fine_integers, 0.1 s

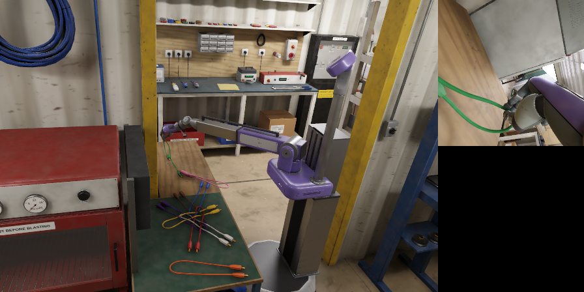R 717 -656 114, 31 -46 -83, 95 13 28, 0, tips 15 40 122, 23 51 120, 6 52 123, -8 28 64, -17 31 57. Base. Camera 996 1496 1157, -28 -85 -45, -96 28 8
71735,-65570,11427,17567,18732,-1753,0,1465,3976,12179,2292,5126,12011,594,5181,12299,-793,2844,6429,-1710,3086,5659,0,0,0

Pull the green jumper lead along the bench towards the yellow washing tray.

71437,-66030,11204,17558,18726,-1763,0,1773,5830,11382,2101,4299,11727,481,4239,11833,-813,2852,6306,-1653,3096,5739,4,0,-2
